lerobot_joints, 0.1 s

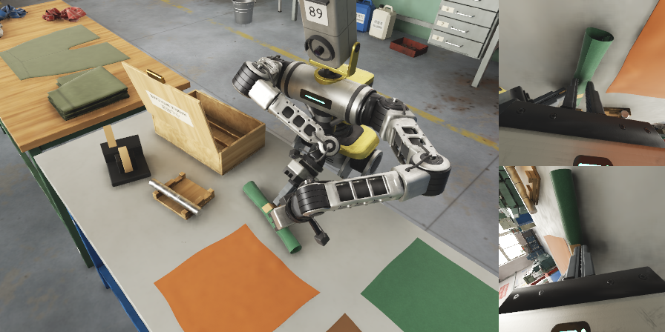R joints 114 -19 -110 93 70 -91 37, 424 111 28, 75 -19 -63, -61 16 -77, 1. L joints 100 44 -99 79 -53 83 -77, 485 168 41, -18 -47 -87, 94 -35 0, 16. Torso joints 228. Base. Camera 1009 524 780, -56 -51 -66, -67 74 0
{"right_j1.pos": 113.8, "right_j2.pos": -19.3, "right_j3.pos": -110.4, "right_j4.pos": 92.7, "right_j5.pos": 70.0, "right_j6.pos": -90.8, "right_j7.pos": 37.4, "right_grip.pos": 1, "left_j1.pos": 100.2, "left_j2.pos": 43.9, "left_j3.pos": -98.6, "left_j4.pos": 79.4, "left_j5.pos": -53.2, "left_j6.pos": 82.8, "left_j7.pos": -77.5, "left_grip.pos": 15, "t1.pos": 227.5, "forward.pos": 0.0, "left.pos": 0.0, "turn_left.pos": 0.0}

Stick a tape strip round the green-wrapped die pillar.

{"right_j1.pos": 112.8, "right_j2.pos": -18.8, "right_j3.pos": -110.5, "right_j4.pos": 92.4, "right_j5.pos": 69.1, "right_j6.pos": -90.7, "right_j7.pos": 37.0, "right_grip.pos": 0, "left_j1.pos": 100.0, "left_j2.pos": 43.7, "left_j3.pos": -98.7, "left_j4.pos": 79.4, "left_j5.pos": -53.5, "left_j6.pos": 82.5, "left_j7.pos": -77.5, "left_grip.pos": 14, "t1.pos": 227.4, "forward.pos": 0.0, "left.pos": -0.1, "turn_left.pos": 0.0}
